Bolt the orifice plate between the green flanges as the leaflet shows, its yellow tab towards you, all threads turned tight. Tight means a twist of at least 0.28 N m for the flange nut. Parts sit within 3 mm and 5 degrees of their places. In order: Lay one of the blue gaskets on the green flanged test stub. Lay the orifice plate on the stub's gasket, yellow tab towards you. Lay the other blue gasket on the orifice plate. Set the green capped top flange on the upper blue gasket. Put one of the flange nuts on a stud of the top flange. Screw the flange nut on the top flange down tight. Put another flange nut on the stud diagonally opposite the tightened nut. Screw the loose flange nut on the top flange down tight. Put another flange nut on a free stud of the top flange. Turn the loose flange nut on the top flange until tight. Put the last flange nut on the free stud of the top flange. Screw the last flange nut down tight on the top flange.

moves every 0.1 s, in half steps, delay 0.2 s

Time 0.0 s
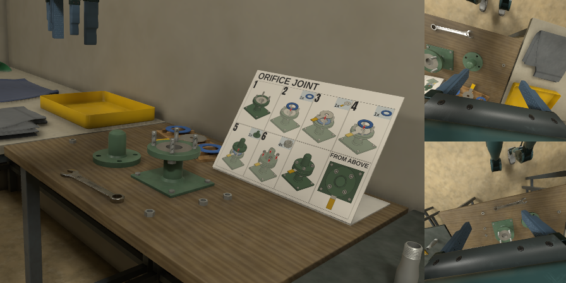C516 R435517464500600500429500571110e456473393 L402519553500600501429499571110e328472554

hold
B503499497
B512495489
B524490479
B535485469
B544480460
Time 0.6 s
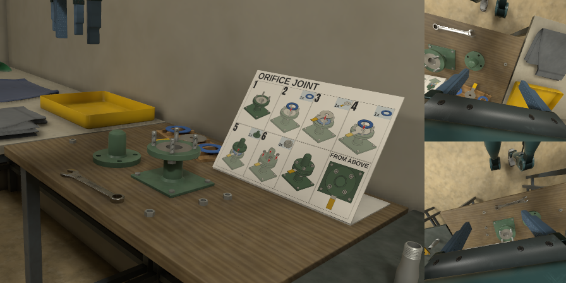C516 R440517463500600500432500573110e460473391 L411519552500600501432499573110e337472556

B550477455
B555475451
B556475449
B555475450
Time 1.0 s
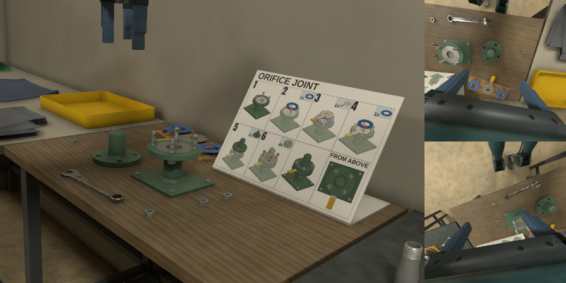C516 R466517456500600500442500582110e475473382 L449519549500600501442499582110e376472562

B552476453
B546479458
B537484466
B527488475
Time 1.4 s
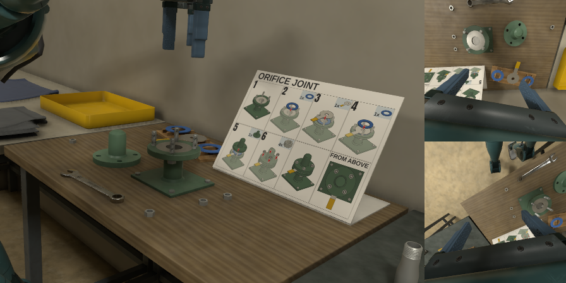C516 R493517445500600500455500589110e490473370 L489520539500600501455499589110e418472563

B515493486
hold
hold
hold
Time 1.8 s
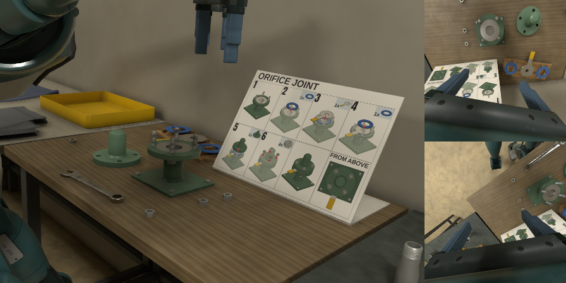C516 R501517440499600500459499591110e494473366 L502519534500600501460499591110e432472562

hold
hold
hold
hold
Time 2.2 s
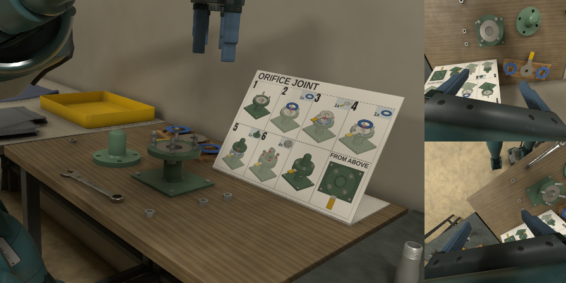C516 R500517440500600500459500591110e494473366 L501519534500600501459499591110e432472562

R500502500 L500502500
R500510500e500510500 L500510500e500510500
R500522500e500522500 L500522500e500522500
R500534500e500534500 L500534500e500534500
R500546500e500542500 L500546500e500542502
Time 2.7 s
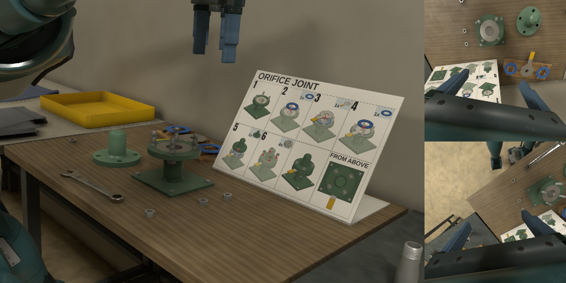C516 R500519440500600500459500591110e494475366 L501521534500600501460499591110e432474562

R500552500e502546498 L500552500e500546502
R500546500e500542498 L500546500e500542502
R500538500e500540500 L500540500e500540500
R500536500e500540500 L500538500e500540500
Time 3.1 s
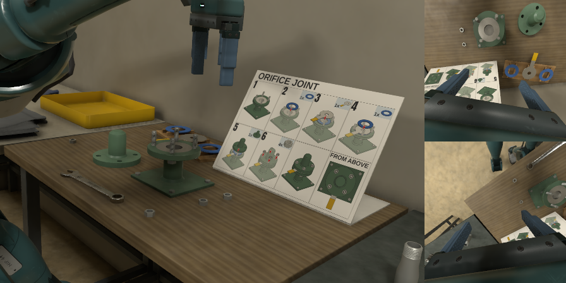C516 R500529440500600500459500591110e494485366 L501531534500600501460499591110e432484562

R502538500e500540500 L500538500e500540500
R502538500e500538500 L500538500e500538500
R500538500e500538500 L500536500e500538500
R500538500e500538500 L500536500e500538500
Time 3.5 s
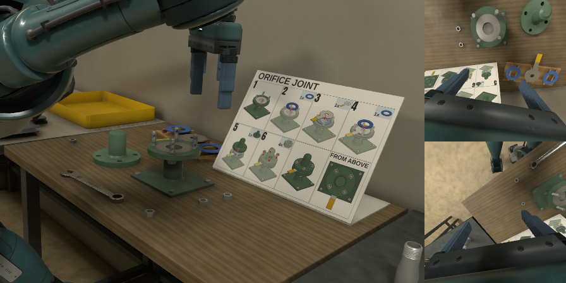C516 R500538440500600500459500591110e494494366 L501540534500600501460499591110e432493562

R500538500e500538500 L500538500e500538500
R500536500e500536500 L500538500e500538500
R500534500e498536500 L500534500e500536498
R500524500e498532502 L500524500e499532496
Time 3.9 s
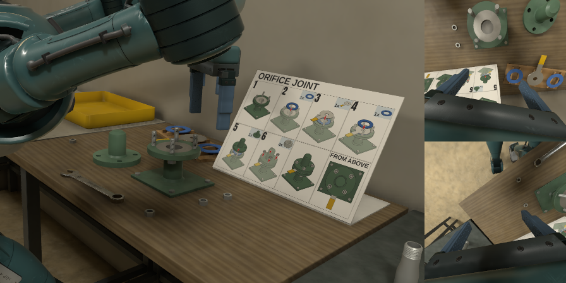C516 R500547440500600500459500591110e494502366 L501549534500600501460499591110e432501562

R500510500 L500510500
hold
L500500500
hold
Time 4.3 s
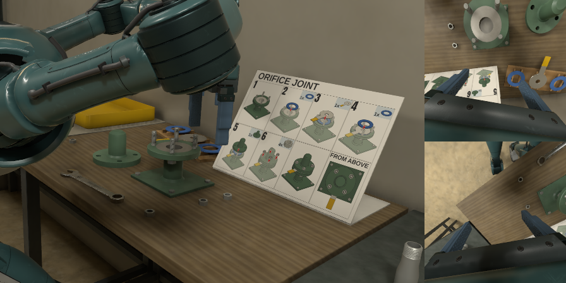C516 R500550440500600500459500591110e494506366 L501553534500600501459499591110e432505562

hold
R513516505500492500460 L498514518500500500488
R527530510500484500460 L494528538500498500500
R534540514500478500460 L490542557500496500500
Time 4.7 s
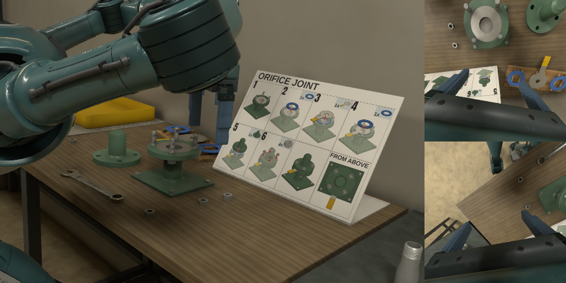C516 R501551440500600500459500591110e494507366 L501553535500600501460499591110e431506563

R536544514500472500460 L483548568500494500500
R536546512498468500460 L484552574500494500500
R532550511500470498460 L492556574500494500500
R523550509500480498462 L503558570500494500500
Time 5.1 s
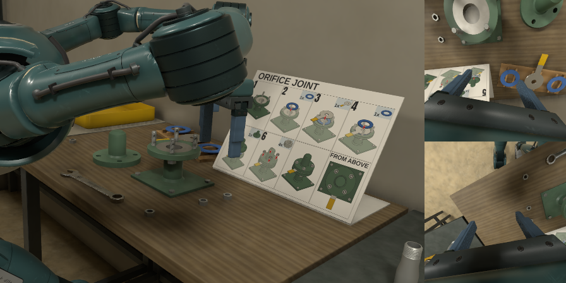C516 R508560443499600500442500581077e498512369 L498562548500600501456499590098e426512569

R513544505500488500500 L512562566500494500500
R505524503500494500500 L522564560500494500500
L528564551500496500500
L523558534500496500500
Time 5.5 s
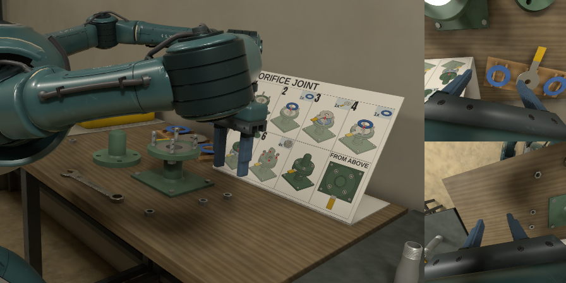C516 R512570445500600500431500572041e500516371 L500576563500600500452500588098e426520571

L517546518e516516491
L508528508
R498502498 L504514501
hold
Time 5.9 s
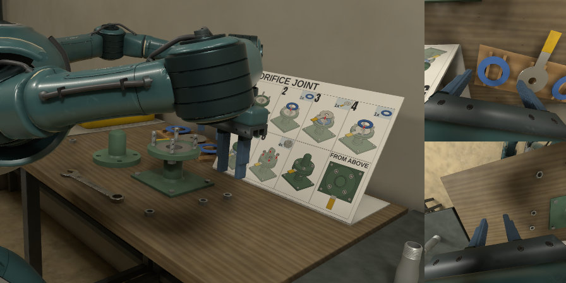C516 R512570445500600500431500572034e500515371 L504587570499600500450500587098e430524570

R500500500 L500502500
hold
hold
hold
hold
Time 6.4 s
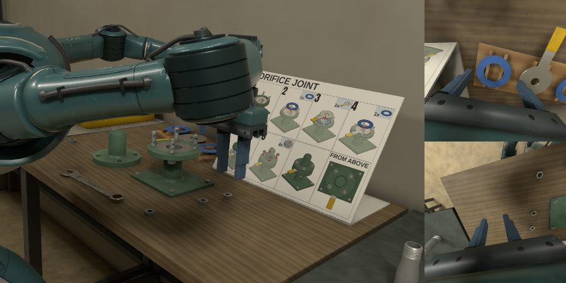C516 R512570445500600500431500572034e500515370 L504589570500600500451500587098e430525570

hold
L500508498
L501516496
L501524496
L503528497
L502524498
L500518500
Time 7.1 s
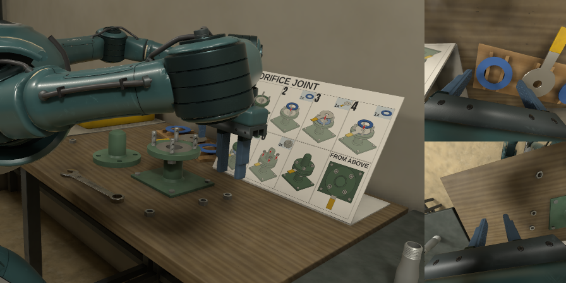C516 R512570445500600500431500572034e500515370 L505593569500600500451500587098e431527569

L500512500
L500506500
hold
hold
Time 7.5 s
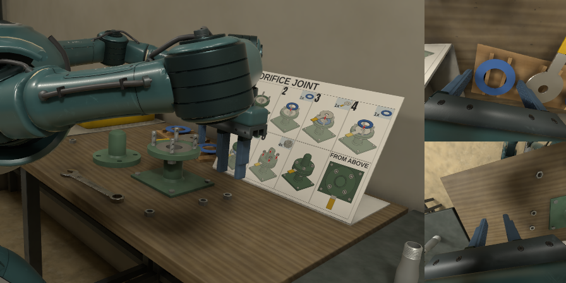C516 R512570445500600500431500572034e500515370 L505596569500600500451500587098e431528569

hold
hold
hold
L498500500
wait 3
L500500500500500500484
hold
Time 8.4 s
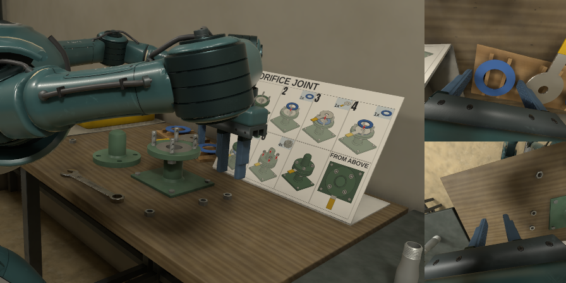C516 R512570445500600500431500572034e500515370 L505596569500600500451500587098e431528570

hold
hold
L498486498
L497460495500498500500
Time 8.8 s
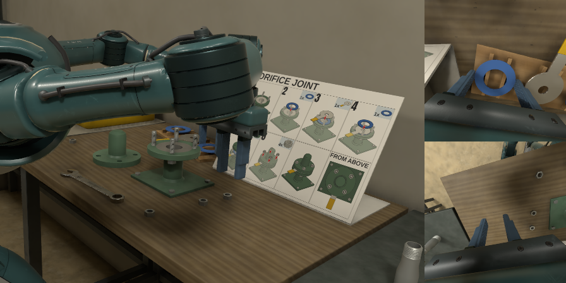C516 R512570445500600500431500572034e500515370 L505596569500600500451500587085e431528570

L492438480500496498500
L483426457500494500500
L476426440500492500500
L471432428500490502500
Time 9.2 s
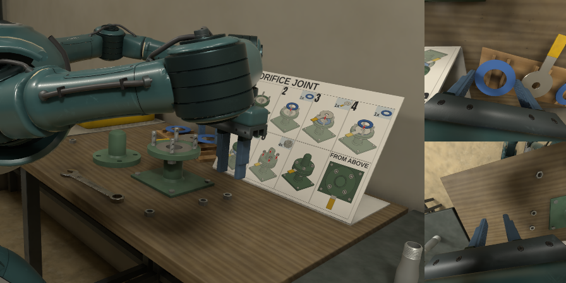C516 R512570445500600500431500572034e500515370 L502584564500600501448500585085e428522571

L468442421498488502500e484460499
Re498492502 L466448419498488502500
L465454417500488502500
L466458413500490500500
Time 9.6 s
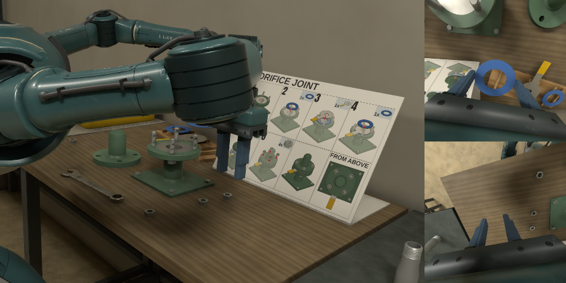C516 R512570445500600500431500572034e499515370 L495571548500600500441500581085e424513571

L466464411500490500500
L464470410498490502500
L464482412498490502500
L465498415500492500500
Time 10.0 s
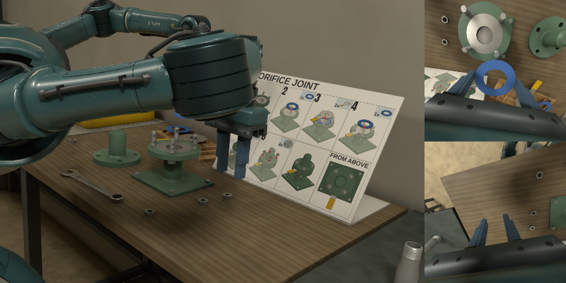C516 R512570445500600500431500572034e499514370 L487563528500600500434500576085e424507568

L472516431500494500500
L485532458498494502500e512498490
L492534480
L497522493
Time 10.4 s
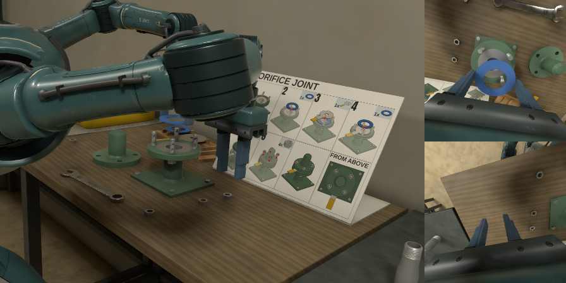C516 R512570445500600500431500572034e499515370 L481565513500600500430500572085e427505565

L500510500
hold
L500502500
hold
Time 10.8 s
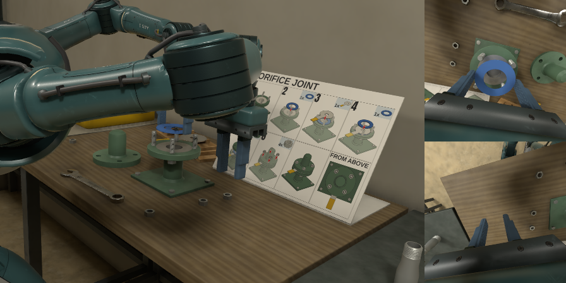C516 R512570445500600500431500572034e499515370 L481569512499600500430500571085e428506565

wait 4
L502502498
L505508497502502498500
L503514497
L500518498500500500500
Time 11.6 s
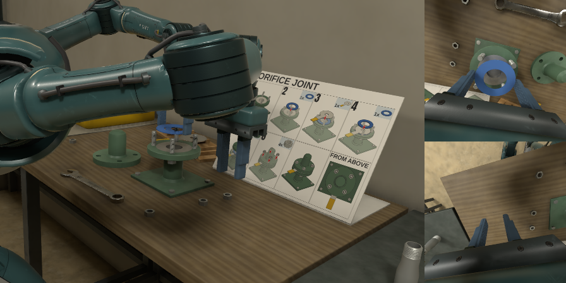C516 R512570445500600500431500572034e499515370 L481569512500600500430500572085e429507565

L500524500
L502528500
L500530500
L500528500
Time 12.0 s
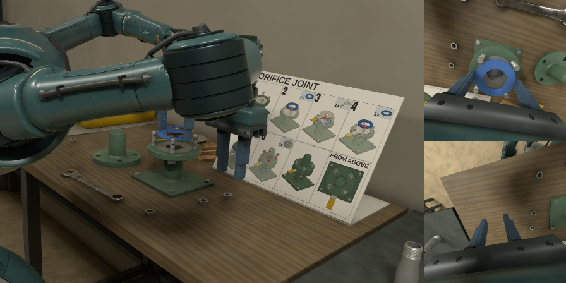C516 R512570445500600500431500572034e499515370 L481574512500600500431500572085e430509565

L500520500
L500512500
hold
hold
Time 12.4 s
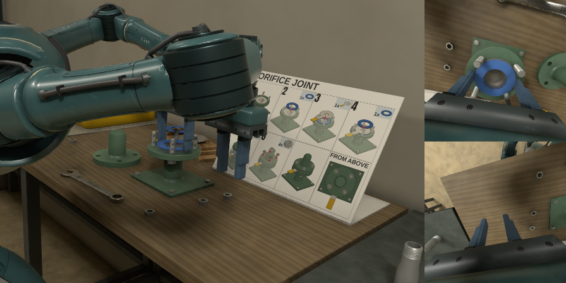C516 R512570445500600500431500572034e499515370 L482579512500600500431500572085e431511565

L500502500500500500512
hold
hold
hold
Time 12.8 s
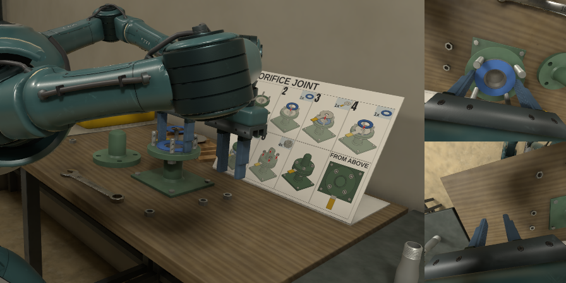C516 R512570445500600500431500572034e499515370 L481579512500600501431499572093e431511565

L500498500
L500476502
L500452508500502500500
L502438527500504500500
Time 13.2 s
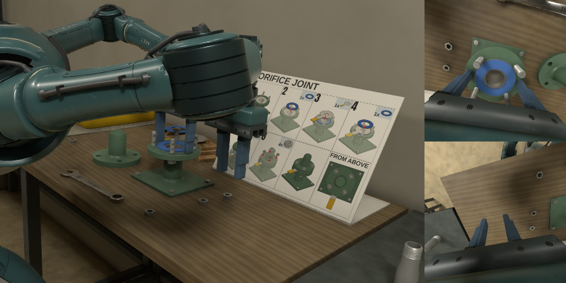C516 R512570445500600500431500572034e499515370 L481579512499600501431499572097e430510565

L505440550500504500500
L509454573500506500500e460490522
L509470590500508500500e458498526
L510488596500508500500e462510526
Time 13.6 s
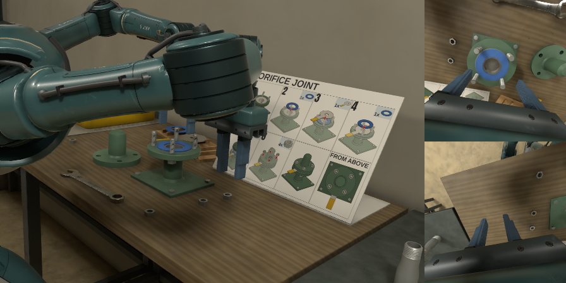C516 R512570445500600500431500572034e499514370 L482566520500600500433500574097e424507569

L511498601500508500500e466516523
L511506601500508500500
L511512601500508500500
L509518598502508500500
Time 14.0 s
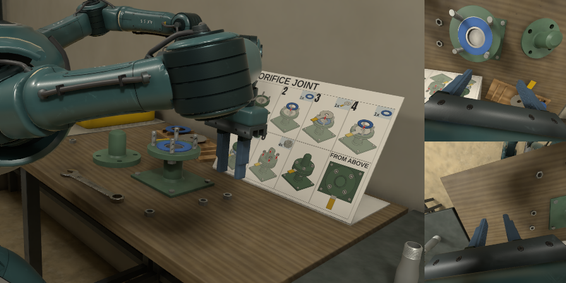C516 R512570445500600500431500572034e499515370 L485563542500600500438500578097e416510574

L510520596502508498500
L510524594500508498500
L512530597500508500500
L510534594502508500500e503516503
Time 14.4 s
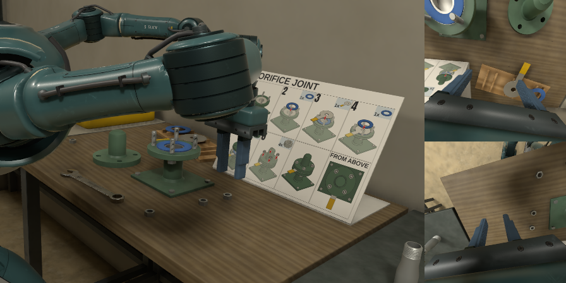C516 R512570445500600500431500572034e499515370 L487567563500600500443500582097e413516577

L511540590502508498500e510514500
L510550584500508498500
L508558575500506500500
L505556552502504500500
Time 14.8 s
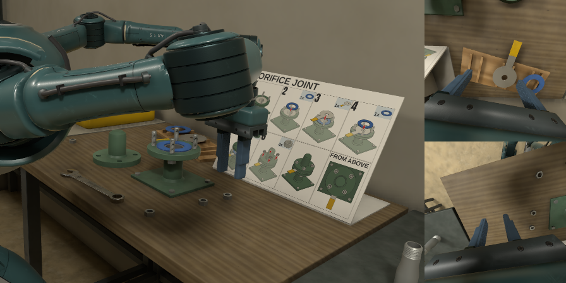C516 R512570445500600500431500572034e499515370 L490575584500600500448500585097e415520577

L504548528
L503532513
L501514504
L500506500
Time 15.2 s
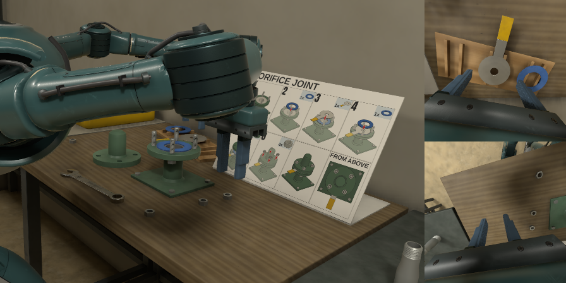C516 R512570445500600500431500572034e499514370 L491587594500600500450500587097e418525577

hold
hold
hold
hold
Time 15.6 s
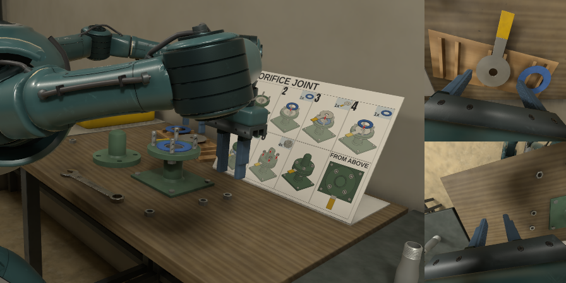C516 R512570445500600500431500572034e499514370 L491588594500600500450500587097e418526577

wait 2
L501508496
L503516495500502500500
L503524495
L501528496
L500526498
L500518500
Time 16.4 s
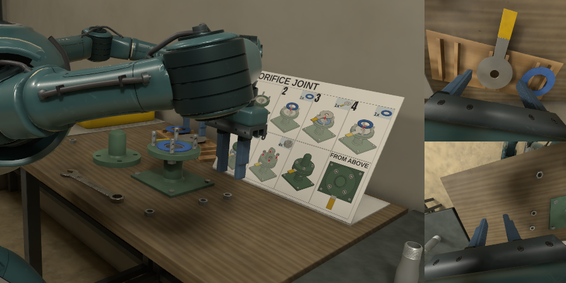C516 R512570445500600500431500572034e499514370 L491592593500600500451500587097e419528577

L500510500
L500506500
hold
hold
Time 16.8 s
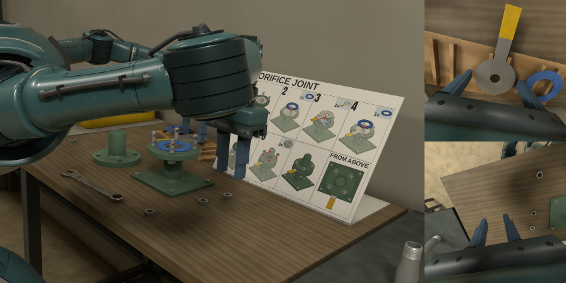C516 R512570445500600500431500572034e499514370 L491596593500600500451500587097e419529577

hold
L500500498500500500479
hold
hold
hold
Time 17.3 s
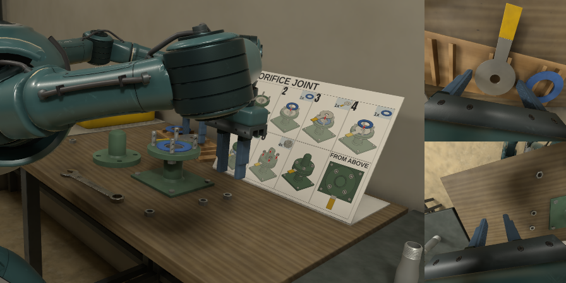C516 R512570445500600500431500572034e499514370 L491596593500600500451500587088e419529577

hold
hold
L500488498
L498466489
L497448469500496500500
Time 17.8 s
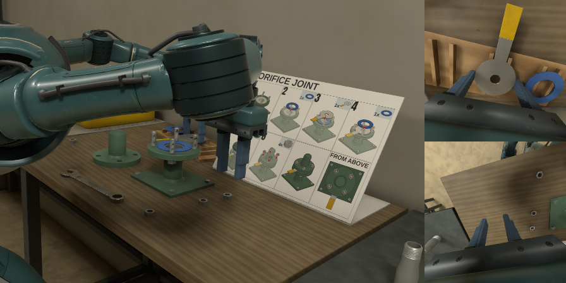C516 R512570445500600500431500572034e499514370 L491596593500600500451500587085e419529577

L493438439500494500500
L491438418500494500500
L489444408498492502500e486464499
L488450405498492502500
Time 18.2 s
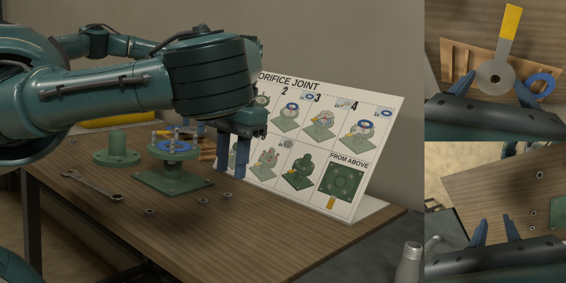C516 R512570445500600500431500572034e499514370 L490584583501600501448500586085e415522578

L488452403500492500500
L489454399500490500500
L489458399498490502500
L489460399498490502500
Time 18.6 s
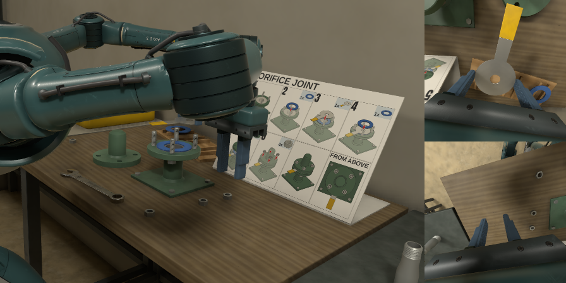C516 R512570445500600500431500572034e499514370 L487574562501600501443500582085e414516577

L489462399500490502500e521468480
L490466397500492500500e526464475
L488472397500492500500
L488480395498492500500
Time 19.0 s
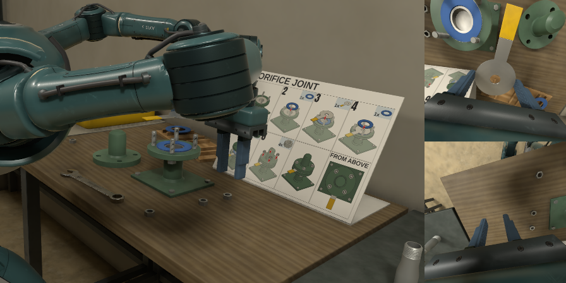C516 R512570445500600500431500572034e499515370 L485565540500600501436499577085e418509572

L490494397498492502500
L492510416500494502500
L493526445500496500500
L496528471498498500500
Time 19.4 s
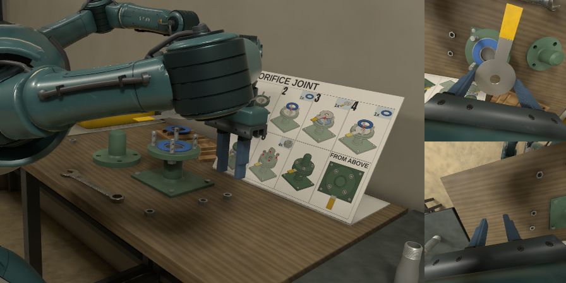C516 R512570445500600500431500572034e499514370 L482562517500600501432499573085e427505566

L498520489
L500510498
hold
L500500502
